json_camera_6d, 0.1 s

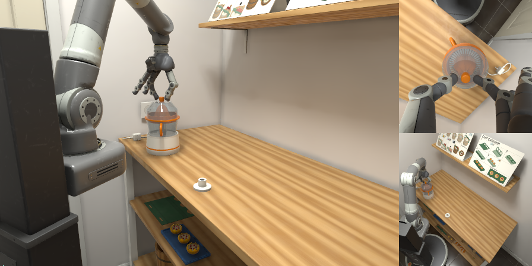R -161 -161 1283, -2 96 27, -88 -14 45, 33, tips 0 -29 176, 30 119 162, 0 27 178, -30 112 167. Camera 434, 1 -96 -26
{"arm": {"position": [-0.161, -0.161, 1.283], "rotation": [-0.475, 0.228, -0.850, -0.880, -0.143, 0.453], "gripper": 0.033, "thumb": [0.000, -0.029, 0.176], "index": [0.030, 0.119, 0.162], "middle": [0.000, 0.027, 0.178], "ring": [-0.030, 0.112, 0.167]}}

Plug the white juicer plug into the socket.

{"arm": {"position": [-0.161, -0.167, 1.281], "rotation": [-0.475, 0.228, -0.850, -0.880, -0.143, 0.453], "gripper": 0.042, "thumb": [0.000, -0.037, 0.176], "index": [0.030, 0.124, 0.157], "middle": [0.000, 0.035, 0.178], "ring": [-0.030, 0.123, 0.158]}}
